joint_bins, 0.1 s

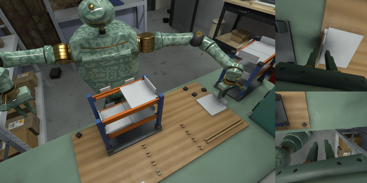R joints 143 76 -116 116 -118 125 -29, 392 -381 295, 0 0 -100, 41 -91 0, 21. L joints 103 91 -116 69 -106 83 -34, 337 687 67, 0 0 -100, 23 -97 0, 25. Torso joints 302. Base. Camera 883 43 813, -69 11 -71, 20 98 -5

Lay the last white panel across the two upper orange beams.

128 128 128 128 128 128 128 48 125 126 126 126 133 123 129 57 128 128 128 128
